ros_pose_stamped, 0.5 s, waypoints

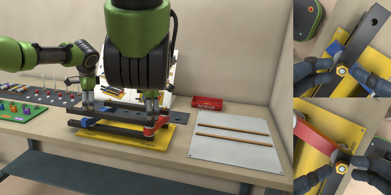R 549 -122 98, -6 -4 -100, -88 -47 7, 26, tips 0 -22 129, 12 20 131, -12 20 131. L 550 118 97, -6 -2 -100, 90 43 -6, 27, tips 0 23 129, 12 -20 131, -12 -21 130. Base. Camera -201 -329 496, 89 26 -38, 29 -96 2
right_pose: {position: {x: 0.5493, y: -0.1225, z: 0.0978}, orientation: {x: 0.857, y: -0.514, z: -0.015, w: 0.030}}
right_gripper: {position: 0.0257}
right_thumb: {thumb_x: 0.0000, thumb_y: -0.0224, thumb_z: 0.1295}
right_index: {index_x: 0.0115, index_y: 0.0203, index_z: 0.1307}
right_middle: {middle_x: -0.0115, middle_y: 0.0204, middle_z: 0.1306}
left_pose: {position: {x: 0.5499, y: 0.1179, z: 0.0972}, orientation: {x: -0.532, y: -0.846, z: 0.026, w: 0.019}}
left_gripper: {position: 0.0270}
left_thumb: {thumb_x: 0.0000, thumb_y: 0.0232, thumb_z: 0.1292}
left_index: {index_x: 0.0115, index_y: -0.0205, index_z: 0.1307}
left_middle: {middle_x: -0.0115, middle_y: -0.0214, middle_z: 0.1304}
base: {forward: 0.0000, left: 0.0000, turn_left: 0.000}

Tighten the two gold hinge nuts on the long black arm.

right_pose: {position: {x: 0.5502, y: -0.1219, z: 0.0990}, orientation: {x: 0.907, y: -0.421, z: -0.012, w: 0.032}}
right_gripper: {position: 0.0279}
right_thumb: {thumb_x: 0.0000, thumb_y: -0.0236, thumb_z: 0.1294}
right_index: {index_x: 0.0115, index_y: 0.0217, index_z: 0.1306}
right_middle: {middle_x: -0.0115, middle_y: 0.0218, middle_z: 0.1305}
left_pose: {position: {x: 0.5509, y: 0.1185, z: 0.0973}, orientation: {x: -0.438, y: -0.898, z: 0.031, w: 0.013}}
left_gripper: {position: 0.0285}
left_thumb: {thumb_x: 0.0000, thumb_y: 0.0233, thumb_z: 0.1291}
left_index: {index_x: 0.0115, index_y: -0.0222, index_z: 0.1308}
left_middle: {middle_x: -0.0115, middle_y: -0.0224, middle_z: 0.1306}
base: {forward: 0.0001, left: 0.0000, turn_left: 0.000}
